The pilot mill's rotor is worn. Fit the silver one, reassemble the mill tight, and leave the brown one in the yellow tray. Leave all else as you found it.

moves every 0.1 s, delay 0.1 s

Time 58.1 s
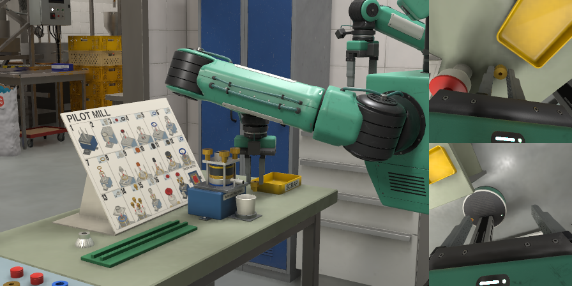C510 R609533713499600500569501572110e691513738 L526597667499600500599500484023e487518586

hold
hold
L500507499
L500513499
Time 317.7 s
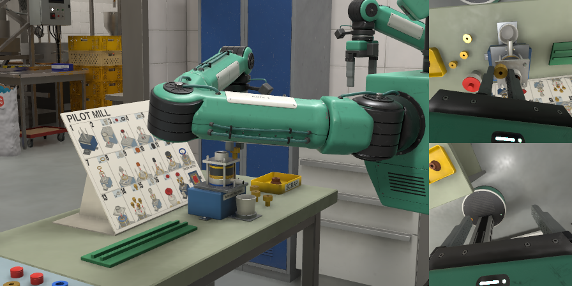C510 R609533712500600500569500572110e691512738 L511566627500600500419500442024e480533542

L502499499501554500500
L501499499500534499500
L501499499500512500500
L501499499500502500500
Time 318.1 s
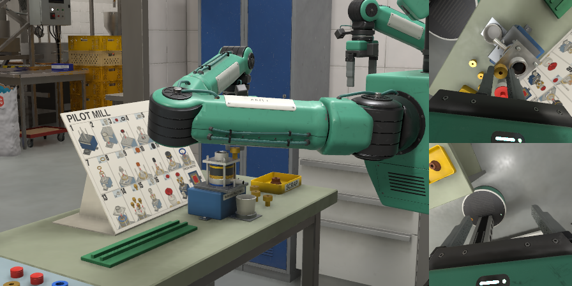C510 R609533712500600500569500572110e691512738 L511566627500600500400500510024e480535542

hold
L501499499500496500512
L501499499500476500500e500495498
L501499499500454500500
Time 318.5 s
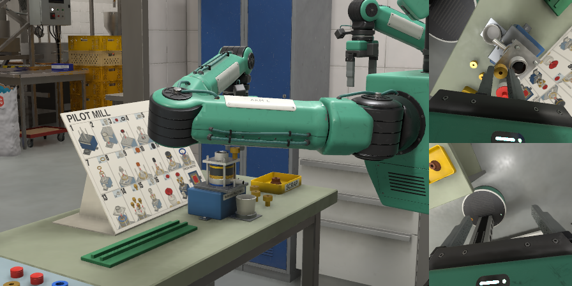C510 R609533712500600500569500572110e691512738 L511566627500600500400500509034e480535542

L501499499500443500500
L501500499500442500500e501494499
L500500499500442500500
L500499499500442500500
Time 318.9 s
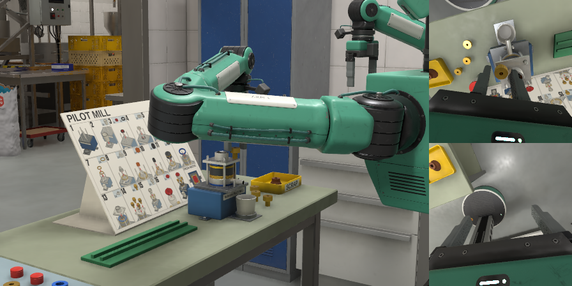C510 R609533712500600500569500572110e691512738 L511567627500600500422500437036e480533542

L501499499500442500500e501493500
L501499499500442500500
L501499499500442500500
L501499499500441500500e501494500
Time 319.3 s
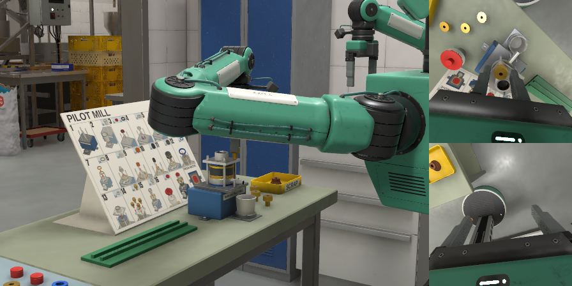C510 R609533712500600500569500572110e691512738 L511566627500600500499500400036e481530541

L500499499500441500500
L500499499500442500500
L501500499500442499500e502492500
L501499500500442500500
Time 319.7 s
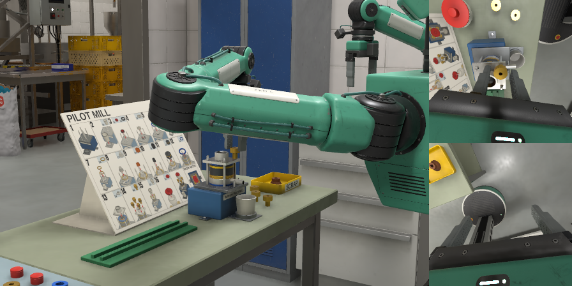C510 R609533712500600500569500572110e691512738 L511566627500600500577500436036e481528540

L501498499500442500500
L501499499500442500500
L500500499500442500500e501494499
L501500499500442500500
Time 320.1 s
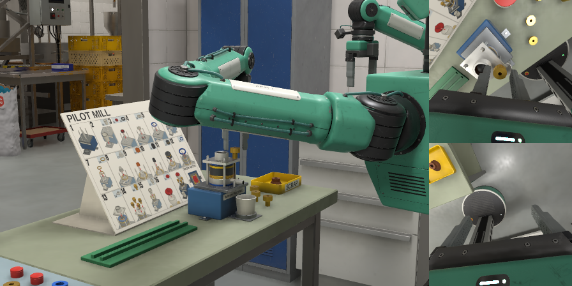C510 R609533712500600500569500572110e691512738 L511566627500600500598500518036e482525539

L501499499500442500500e502492500
L501499499500442499500
L501499500500442499500
L500499499500442500500e502492501
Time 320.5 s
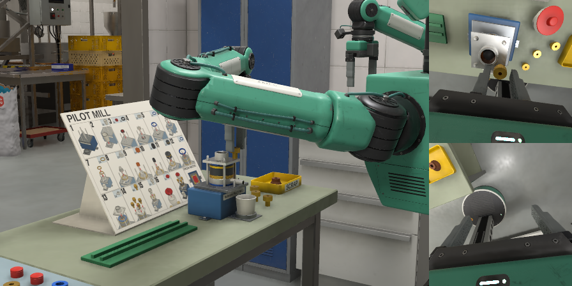C510 R609533712500600500569500572110e691513738 L511566627500600500549500587036e482522539

L500499499500442500500
L501499499500441500500
L501500499500441500500e502493501
L501499499500446500500
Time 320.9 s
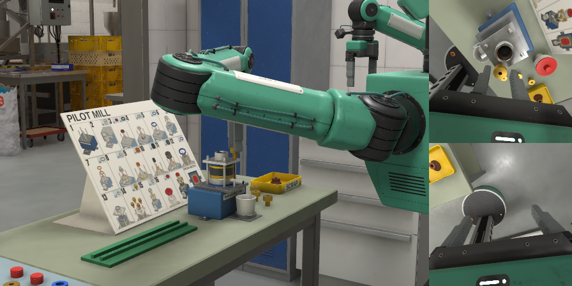C510 R609533712500600500569500572110e691512738 L511566627500600500464500593036e483519538

L501499499500467500500
L501499499500488500500
hold
hold
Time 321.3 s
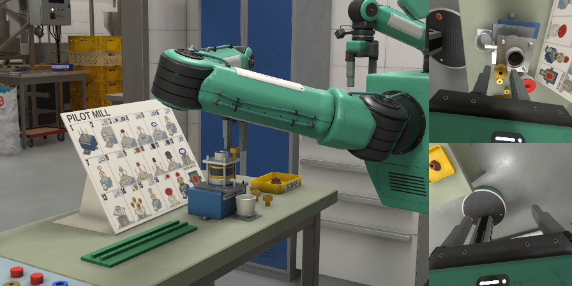C510 R609533712500600500569500572110e691512738 L511566627500600500422500563036e484517538

L501499500500525500464
L501499500500549500500e498505502
L500499499500558500500
L500499499501558500500
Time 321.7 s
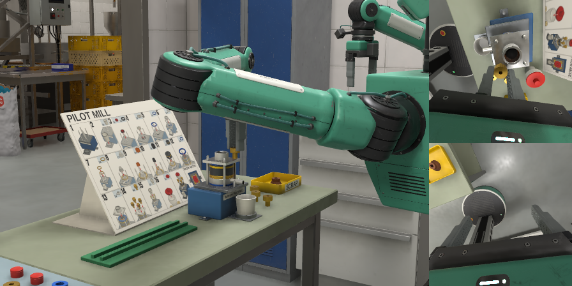C510 R609533712500600500569500572110e691512738 L511566627500600500449500586024e483518538

L500499499501558500500e498507501
L500500500501558500500
L500500500501558500500
L500500501501558500500e498507502
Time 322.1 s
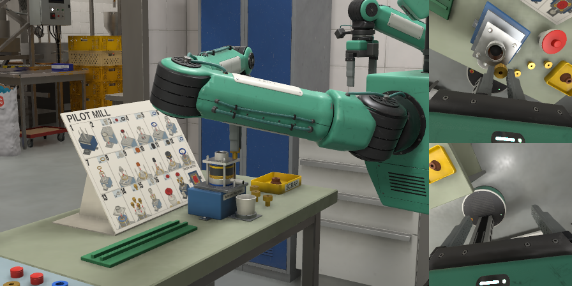C510 R609533712500600500569500572110e691512738 L511566627500600500534500594024e482521539

L500499501501559500500
L500499501501559500500e499504502
L500499501501558500500
L501499502501558500500
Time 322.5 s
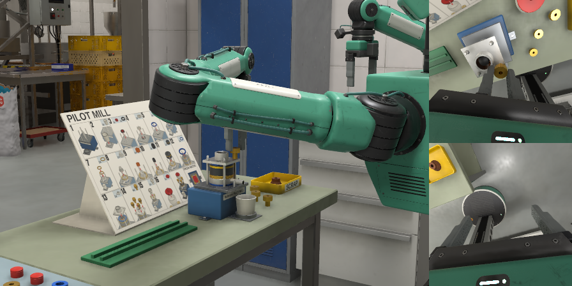C510 R608533712500600500569500572110e691512738 L511566626500600499594500534024e482524539

L501499502501558499500
L501499502501558499500e499505503
L502499502501558499500
L502499501501558499500
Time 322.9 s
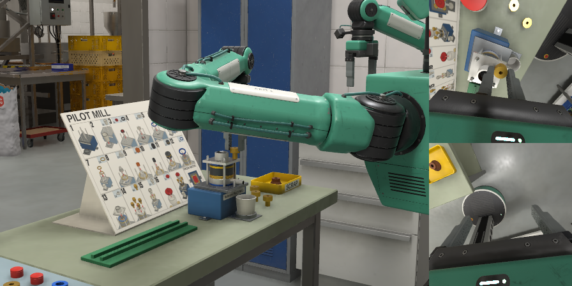C510 R608533712500600500569500572110e691512738 L510566626500600499586500449024e481527540

L502499501501559499500e499506502
L503499501501559499500
L503499501501558500500
L503499501501558500500
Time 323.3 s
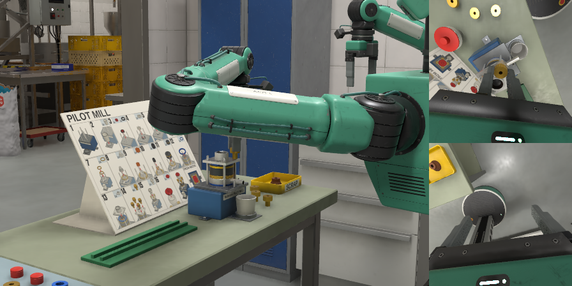C510 R608533712500600500569500572110e691512738 L510567627500600499515500401024e481529541

L503499500501558499500e499506501
L503499500501559499500
L503499499501559499500
L503499499501558499500e499506501
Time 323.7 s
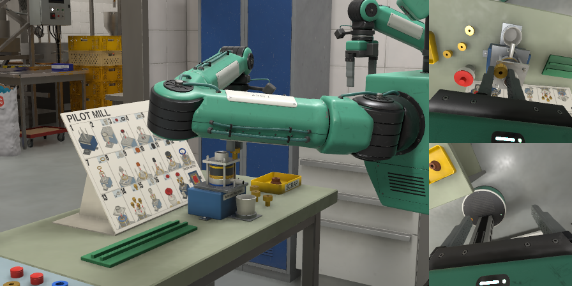C510 R608533712500600500569500572110e691513738 L510567627500600500434499425024e480532542

L502499499500558499500
L502499499500554499500
L502499499500534499500
hold
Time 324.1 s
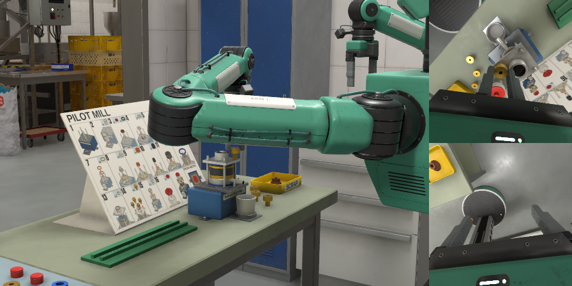C510 R609533712500600500569500572110e691512738 L511567627499600500400499501024e480535543

L501499498500502499500
hold
hold
L501499498500477500512e501494500
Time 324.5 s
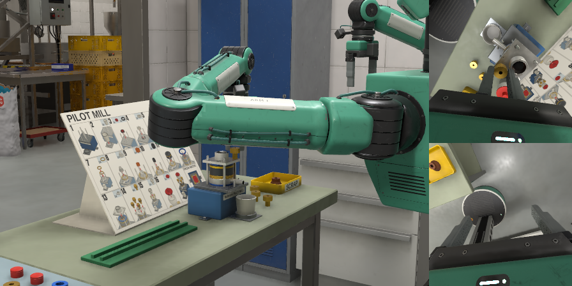C510 R609533713500600500569500572110e691512738 L511567627500600500401500512024e480536543

L501499498500453500500
L501499499500444499500
L501499500500444499500e500496499
L500500500500445500500
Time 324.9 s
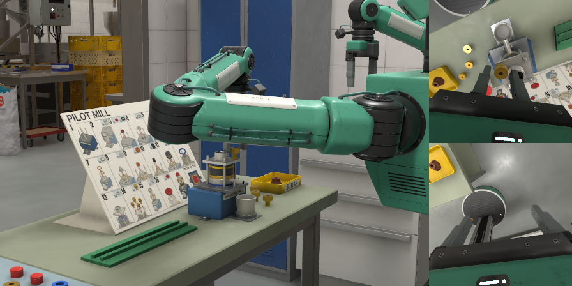C510 R609533712500600500569500572110e691513738 L511567627500600500414500448036e480534542

L500500499500445500500e501494498
L501499499500444500500
L501498499500444500500
L501499499499445500500e501492501
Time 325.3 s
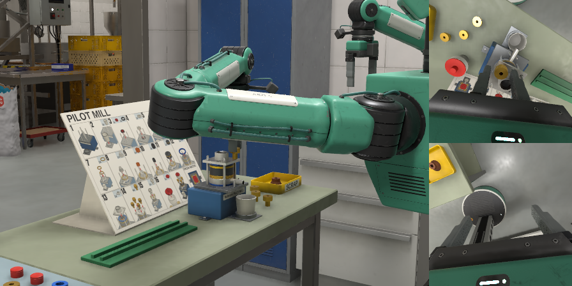C510 R609533712500600500569500572110e691512738 L511567627500600500481500402036e480531541

L501500499499445500500
L501499499500444500500
L501499499500444500500
L500499499500445500500e501494499
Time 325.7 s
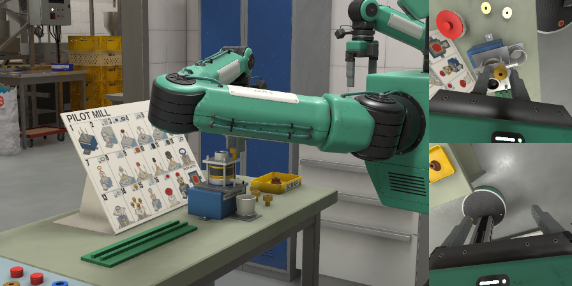C510 R609533712500600500569500572110e691512738 L511567627500600500561500421036e481529540

L500499499500445500500
L501499499500444500500e501494499
L501500499500444500500
L501499500500445500500e501493500
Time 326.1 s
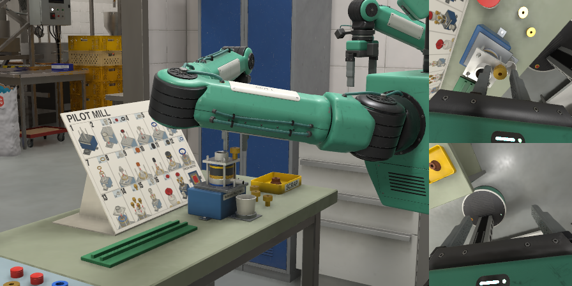C510 R609533712500600500569500572110e691512738 L511567627500600500600500492036e481526540

L501499500500445500500
L501499499500445500500
L501499499500445499500e502493499
L500499499500444499500
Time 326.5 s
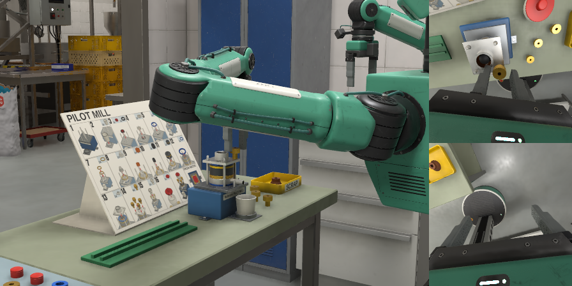C510 R609533712500600500569500572110e691512738 L511567627500600500565500576036e482523539

L500499499500444500500
L501500499500445500500e502492500
L501500499500449500500
L501499499500468500500
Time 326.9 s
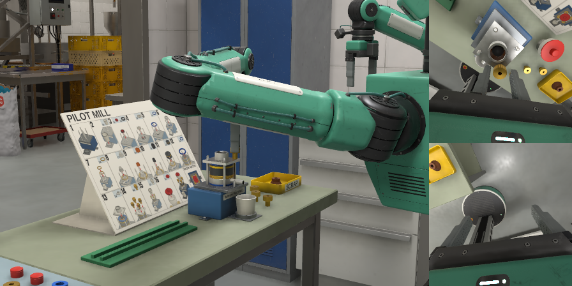C510 R609533712500600500569500572110e691512738 L511567627500600500498500600036e483520538

L501499499500488500500
hold
hold
L500499499500525500464
